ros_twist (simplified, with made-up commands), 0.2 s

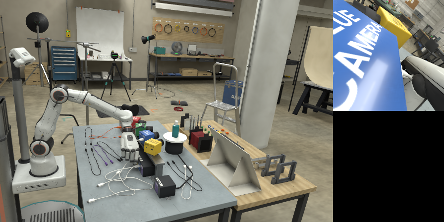R 574 -249 30, -1 -5 -100, -3 -100 5, 2, tips 23 50 154, 25 82 157, 9 63 89, -14 61 80, -31 59 72. Base. Camera 191 -1573 836, 38 87 -31, 92 -38 8

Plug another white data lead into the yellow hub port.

twist: {linear: {x: 0.013, y: 0.001, z: 0.000}, angular: {x: -0.03, y: -0.08, z: -0.01}}
gripper: {position: 0.000}
thumb: {thumb_x: 0.000, thumb_y: 0.000, thumb_z: 0.000}
index: {index_x: 0.000, index_y: 0.000, index_z: 0.000}
middle: {middle_x: 0.000, middle_y: 0.000, middle_z: 0.000}
ring: {ring_x: 0.000, ring_y: 0.000, ring_z: 0.000}
little: {little_x: 0.000, little_y: 0.000, little_z: 0.000}
cmd_vel: {linear: {x: 0.000, y: 0.000}, angular: {z: 0.00}}
